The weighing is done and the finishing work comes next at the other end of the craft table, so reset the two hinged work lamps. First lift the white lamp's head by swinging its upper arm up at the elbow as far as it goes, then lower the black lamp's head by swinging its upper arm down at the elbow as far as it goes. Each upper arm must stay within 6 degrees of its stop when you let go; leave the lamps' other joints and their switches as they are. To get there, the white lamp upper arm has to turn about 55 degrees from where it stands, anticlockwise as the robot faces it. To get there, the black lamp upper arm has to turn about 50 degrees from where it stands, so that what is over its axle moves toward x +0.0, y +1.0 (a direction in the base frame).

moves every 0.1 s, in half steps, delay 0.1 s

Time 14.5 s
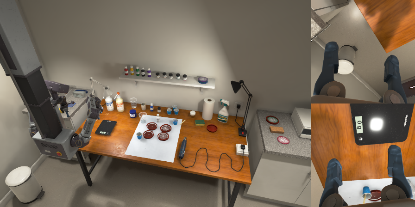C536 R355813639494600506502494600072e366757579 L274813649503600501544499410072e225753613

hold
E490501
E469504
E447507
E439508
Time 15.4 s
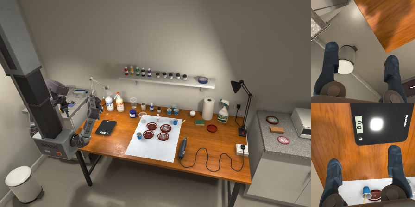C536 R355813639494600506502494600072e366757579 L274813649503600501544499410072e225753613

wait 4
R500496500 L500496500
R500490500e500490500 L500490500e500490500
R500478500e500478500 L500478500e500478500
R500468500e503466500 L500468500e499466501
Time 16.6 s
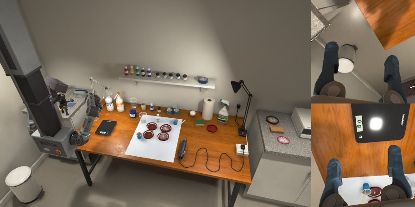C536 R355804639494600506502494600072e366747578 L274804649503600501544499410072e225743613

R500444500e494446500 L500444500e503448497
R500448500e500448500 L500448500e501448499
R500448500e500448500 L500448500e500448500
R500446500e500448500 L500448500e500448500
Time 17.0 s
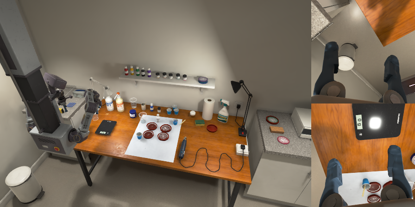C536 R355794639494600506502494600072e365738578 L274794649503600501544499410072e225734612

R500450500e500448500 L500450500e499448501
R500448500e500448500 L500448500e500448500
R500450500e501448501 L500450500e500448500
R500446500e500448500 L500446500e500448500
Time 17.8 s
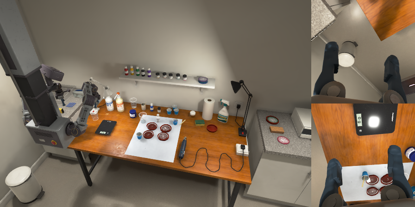C536 R355776639494600506502494600072e365720578 L274776649503600501544499410072e225716612

R500450500e500450500 L500450500e500450500
R500452500e501450501 L500450500e499450501
R500450500e501448501 L500450500e500448500
R500448500e500448500 L500448500e500448500
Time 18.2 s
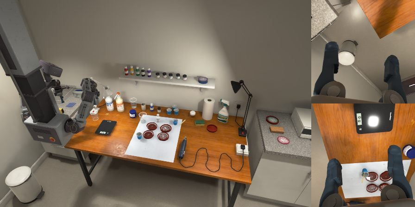C536 R355767639494600506502494600072e365711578 L274767649503600501544499410072e225707612

R500448500e500448500 L500448500e500448500
R500448500e500448500 L500448500e500448500
R500450500e500448500 L500450500e501448501
R500448500e500448500 L500448500e500448500
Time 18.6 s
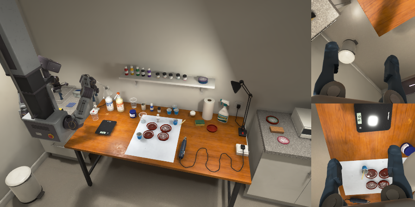C536 R355758639494600506502494600072e365702578 L274758649503600501544499410072e225698612

R500448500e500448500 L500450500e500448500
R500450500e503450500 L500452500e500450503
R500458500e507452502 L500458500e497452505
R500468500e508460500 L500468500e495460507
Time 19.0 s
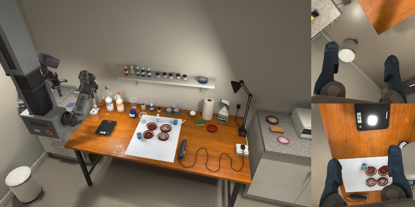C536 R355750639494600506502494600072e366694578 L274750649503600501544499410072e225690612

R500480500e506474500 L500478500e497472505
R500490500
hold
hold
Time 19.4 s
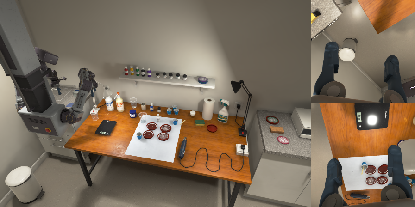C536 R355746639494600506502494600072e367690579 L274747649503600501544499410072e225686613

hold
B505497495
B517490484
B530482472
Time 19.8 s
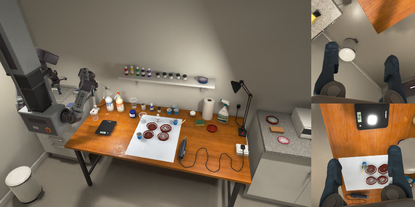C536 R359747640494600506504494600072e369690579 L278746651503600500542499409072e228686617

B540476463
B544473458
B543474459
B536479466
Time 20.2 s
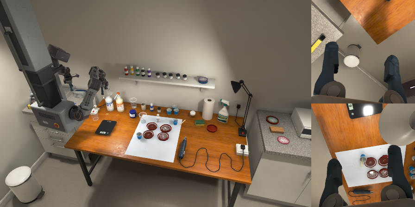C536 R385746645495600507516494598072e387690583 L305746666503600500530499405072e251686637

B524486478
B510494491
hold
hold
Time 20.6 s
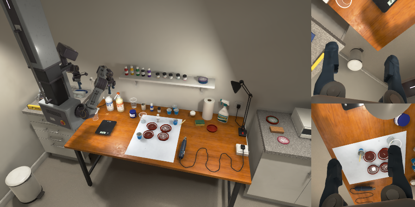C536 R393746646495600507520494598072e393690584 L315746670503600500527499404072e260686644

hold
hold
hold
Re491494495
Re477482487
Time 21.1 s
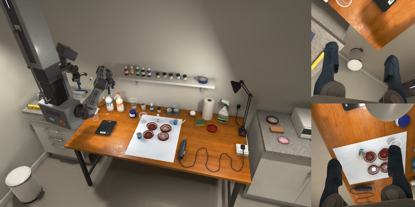C536 R393746645495600507520494598072e393690584 L314746670503600500527499404072e260686643

R500500500e462472480
Re454470477
Re450472479
Re451474482
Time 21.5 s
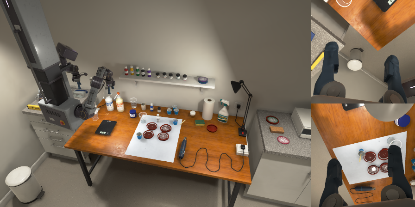C536 R393746646496600507520494598072e385685581 L314746670503600500527499404072e260686643

Re451478487
Re452482493
Re451486497
Re452488503
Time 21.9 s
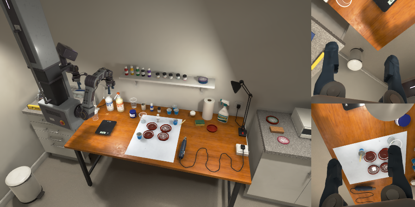C536 R393746646496600507521494598072e377682579 L314746670503600500527499404072e260686643

Re453492509
R506508489e457494510 L506500502503504500500
R517524475501504498500e444498520 L517498508506512499500
R530542455502506497500e438500520 L529494515508522499500
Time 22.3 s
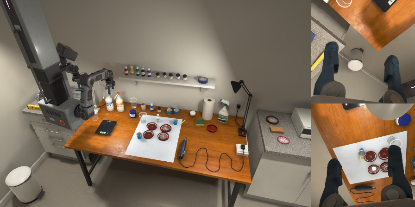C536 R394748644496600507521494598072e368681581 L315746670503600501524501403072e261686643

R541556438505510496500e446500517 L541492522510530497500
R548566426505512496500e465500509 L550488527514536495500
R554572418506514495500 L556486529516540495500
R556576415505514494500 L559484531516542495500
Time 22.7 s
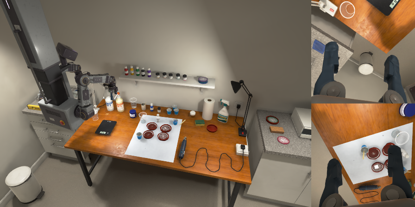C536 R402759632499599510528491596072e362681583 L323744674506600507505507400072e268686641

R558578413503514492500 L562482531516542495500
R558580413503514492500 L562482531516542495500
R558580413505516491500e535508517 L562480531516542495500
R559580411505516491500e542514530 L561480530516542495500
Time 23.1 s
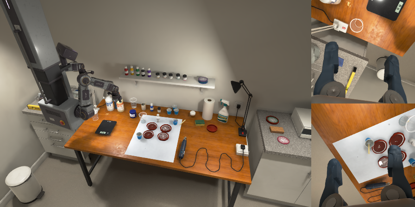C536 R412772618504599513536486592072e366682585 L334741680511598514480516403072e276687639

R559580411505518491500e551524542 L559480528516542495500
R559580411506518489500e565528538 L556484529519544495500
R559580411506520489500e581530523 L555486527519544495500
R557580410505522486500e597532502 L550486527516542495500
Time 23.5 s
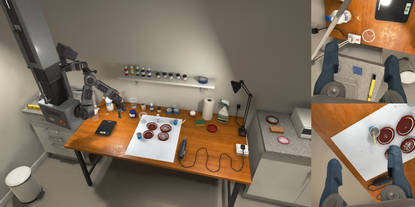C536 R422786603511598517545480587072e377686591 L344738685518596521457526414072e282688638

R557580410505526486500e605536486 L546488523516542495500
R551574415508528486500e601538475 L540492521516540495500
R542564426509530485500e587538469 L533496516514538495500
R529546444508528486500 L526498512512532497500
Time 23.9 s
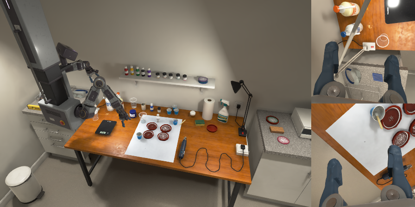C536 R431799588521596519556472578072e394692587 L351737688525594524439535429072e285690639

R515528464506522489500 L520502510510524497500
R506514482503514492500 L514504508507514498500
hold
L503502502501502498500
